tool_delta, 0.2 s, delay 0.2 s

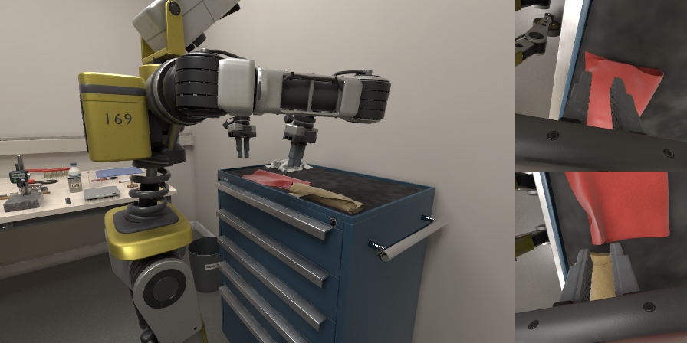R 121 131 789, -18 98 7, 74 9 67, 22. L -57 132 979, 5 98 -19, 76 8 65, 22. Base. Camera 614, 0 20 98, 100 0 0

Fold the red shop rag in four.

R496501499500500500500 L499501501500501505516 B500500500
